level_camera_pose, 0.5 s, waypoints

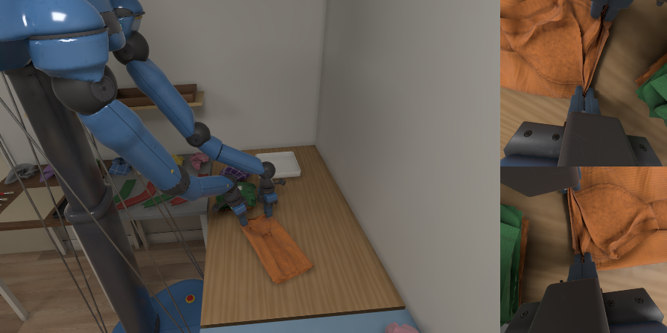R -69 877 956, 22 97 6, 44 -5 -90, 4. L 41 879 1009, 1 100 -8, -44 7 90, 6. Camera 895, -2 53 85, 100 5 0
R483719489522597506544495410004 L510720502501600492456507590006

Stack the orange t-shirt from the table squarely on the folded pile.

R483712487523597505543494410000 L511712500502600493456507590007
